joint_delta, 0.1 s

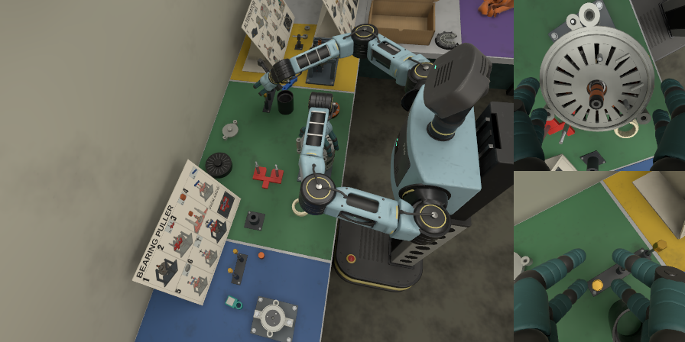R joints 82 52 -87 86 -131 72 -17, 645 -367 145, 52 -33 -79, -54 -84 0, 25, tips 19 -21 131, 19 21 131, -19 21 131, -19 -21 131. L joints 94 1 -90 91 -85 89 -121, 374 -99 177, -1 -3 -100, -85 52 -1, 112, tips 19 69 129, 19 -68 130, -19 -66 130, -19 68 130. Torso joints 706. Base. Camera 333 563 1198, 21 -43 -88, -97 -22 -12

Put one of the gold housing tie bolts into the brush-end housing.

R501500500501500501500501t500500500i500500500m500500500r500500500 L504598529563524499555489t500489502i500512501m500511501r500489501 B500500500
